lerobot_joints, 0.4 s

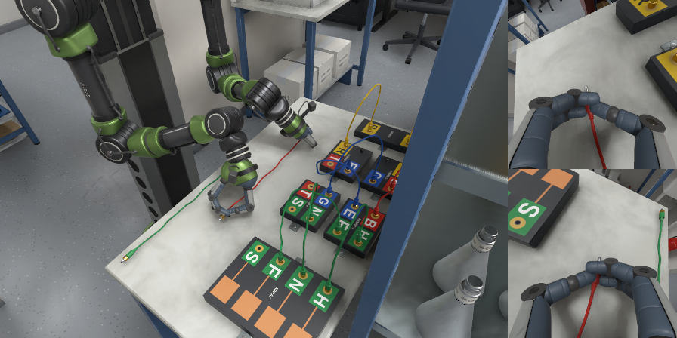R joints -23 -6 119 151 82 -24, 462 -214 28, 6 -66 -75, -88 -39 26, 0, tips 0 -4 126, 12 1 127, -12 14 131. L joints -28 -4 116 148 84 -20, 462 185 22, 6 67 -74, 88 -38 -28, 0, tips 0 5 126, 12 0 126, -12 -13 131. Torso joints 626. Base. Camera 878 -567 689, -48 55 -69, 79 61 -7
{"right_j1.pos": -22.7, "right_j2.pos": -5.7, "right_j3.pos": 119.5, "right_j4.pos": 151.3, "right_j5.pos": 82.4, "right_j6.pos": -24.3, "right_grip.pos": 0, "right_thumb_x.pos": 0.0, "right_thumb_y.pos": -4.2, "right_thumb_z.pos": 126.0, "right_index_x.pos": 11.5, "right_index_y.pos": 0.6, "right_index_z.pos": 126.7, "right_middle_x.pos": -11.5, "right_middle_y.pos": 13.8, "right_middle_z.pos": 130.8, "left_j1.pos": -27.5, "left_j2.pos": -3.7, "left_j3.pos": 116.1, "left_j4.pos": 148.2, "left_j5.pos": 84.1, "left_j6.pos": -20.1, "left_grip.pos": 0, "left_thumb_x.pos": 0.0, "left_thumb_y.pos": 5.2, "left_thumb_z.pos": 125.8, "left_index_x.pos": 11.5, "left_index_y.pos": 0.2, "left_index_z.pos": 126.4, "left_middle_x.pos": -11.5, "left_middle_y.pos": -12.9, "left_middle_z.pos": 130.5, "t1.pos": 625.9, "forward.pos": 0.0, "left.pos": 0.0, "turn_left.pos": 0.0}

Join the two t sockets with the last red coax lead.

{"right_j1.pos": -21.3, "right_j2.pos": -2.5, "right_j3.pos": 127.0, "right_j4.pos": 156.6, "right_j5.pos": 86.3, "right_j6.pos": -11.4, "right_grip.pos": 0, "right_thumb_x.pos": 0.0, "right_thumb_y.pos": -1.2, "right_thumb_z.pos": 125.0, "right_index_x.pos": 11.5, "right_index_y.pos": -0.6, "right_index_z.pos": 126.4, "right_middle_x.pos": -11.5, "right_middle_y.pos": 1.0, "right_middle_z.pos": 123.8, "left_j1.pos": -23.9, "left_j2.pos": -0.9, "left_j3.pos": 123.0, "left_j4.pos": 151.1, "left_j5.pos": 88.5, "left_j6.pos": -7.4, "left_grip.pos": 0, "left_thumb_x.pos": 0.0, "left_thumb_y.pos": 1.2, "left_thumb_z.pos": 125.8, "left_index_x.pos": 11.5, "left_index_y.pos": -0.1, "left_index_z.pos": 126.4, "left_middle_x.pos": -11.5, "left_middle_y.pos": -0.8, "left_middle_z.pos": 123.9, "t1.pos": 626.1, "forward.pos": 0.0, "left.pos": 0.0, "turn_left.pos": 0.0}
